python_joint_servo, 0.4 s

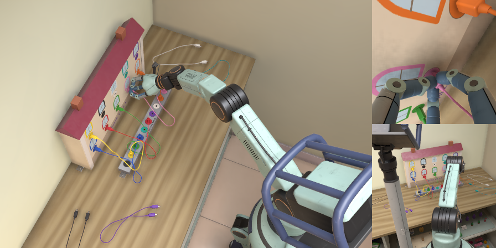R joints 33 62 63 86 36 87, 717 -319 895, 79 14 -59, -61 21 -76, 2, tips 0 -3 142, 11 5 144, -10 4 145. Torso joints 288. Base. Camera 195 581 2420, 14 -47 -87, -93 -36 4
arm.servo_j([0.575, 1.082, 1.097, 1.508, 0.629, 1.525])
arm.gripper.move(0.002)
arm.move_thumb(0.000, -0.003, 0.142)
arm.move_index(0.011, 0.005, 0.144)
arm.move_middle(-0.010, 0.004, 0.145)
torso.move(0.288)
base.move(0.000, 0.000, 0.000)

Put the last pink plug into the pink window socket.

arm.servo_j([0.568, 1.098, 1.068, 1.501, 0.624, 1.542])
arm.gripper.move(0.007)
arm.move_thumb(0.000, 0.005, 0.136)
arm.move_index(-0.005, -0.004, 0.133)
arm.move_middle(0.007, -0.005, 0.133)
